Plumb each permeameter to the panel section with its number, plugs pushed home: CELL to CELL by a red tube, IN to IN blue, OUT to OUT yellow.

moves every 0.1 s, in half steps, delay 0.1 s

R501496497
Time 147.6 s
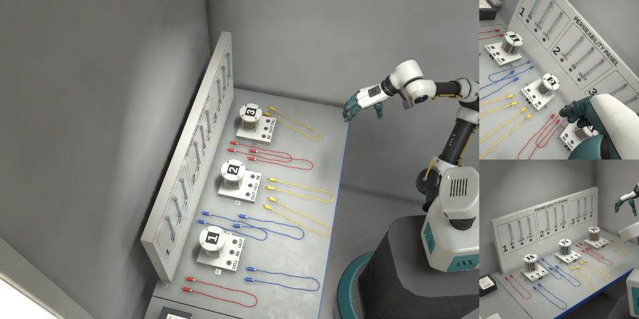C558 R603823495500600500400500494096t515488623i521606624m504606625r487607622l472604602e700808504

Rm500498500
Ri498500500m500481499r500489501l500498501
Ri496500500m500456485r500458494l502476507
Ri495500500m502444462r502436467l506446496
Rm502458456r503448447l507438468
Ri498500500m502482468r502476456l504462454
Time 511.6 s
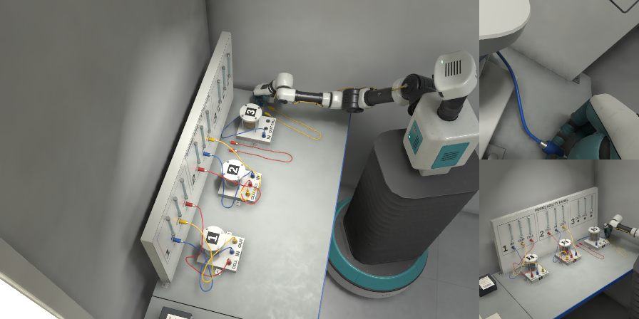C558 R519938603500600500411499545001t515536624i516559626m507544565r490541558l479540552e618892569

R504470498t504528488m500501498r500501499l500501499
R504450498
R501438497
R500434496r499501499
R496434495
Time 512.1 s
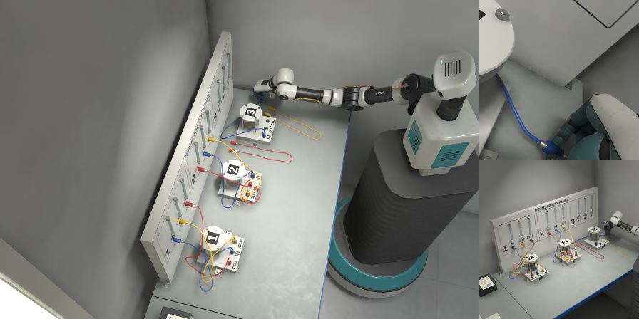C558 R519929603500600500411500545001t515536624i516559626m507545563r490542557l478541551e619891571

R493434495
R489434492
R489434492
R489436492
R489434492
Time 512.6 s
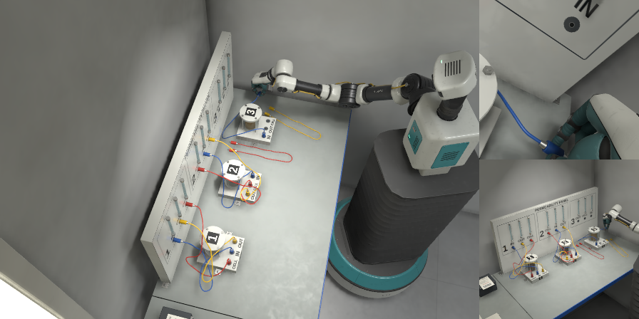C558 R516915602500600500411500545001t515536624i516559626m507545563r490542556l478542551e615887572

R489436490
R486434489
R486440485
R482444477
R480452467
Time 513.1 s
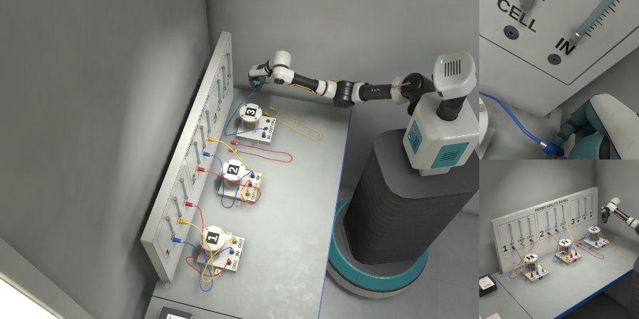C558 R513901599500600500411500545001t515536624i516559626m507545563r490542556l478542551e608882571

R476456460
R475462457
R476462454
R474462455
R475462452
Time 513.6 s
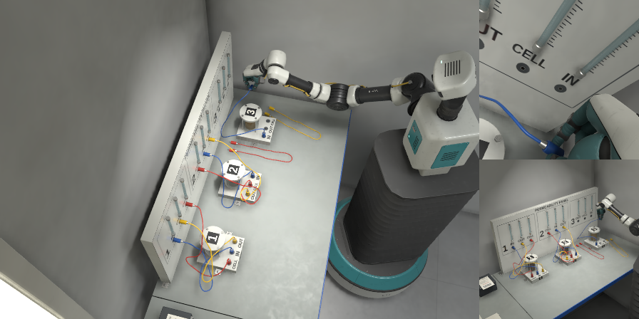C558 R507892590500600500411500545001t515536624i516559626m507545563r490542556l478542551e600878562

R475464452
R477466451498500501500
R478470450495500503500
R484478448491500504500
R488488443488500503500
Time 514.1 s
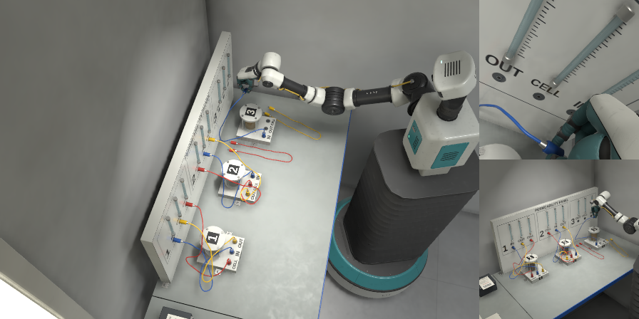C558 R500884579499600498411500545001t515536624i516559626m507545563r490542556l478542551e592872553

R492494442487500504500
R493494439484500503500
R495496438482500504500
R495496438482500504500
R493496439483500506500t505528488r500501500
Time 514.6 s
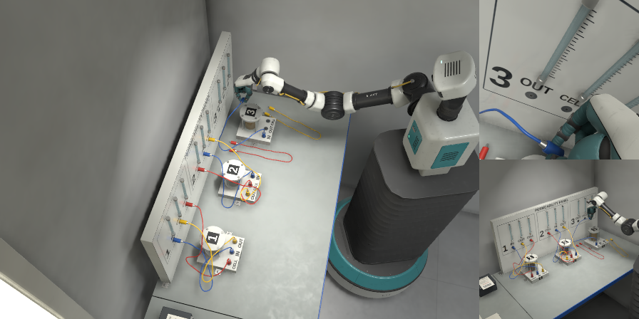C558 R498884564496599486411503545001t515536624i516559626m507545563r490542556l478542551e591872547

R496498440485498505500
R504502443484496503500
R515510448484494503500
R527516454486492502500
R535522457487488504500
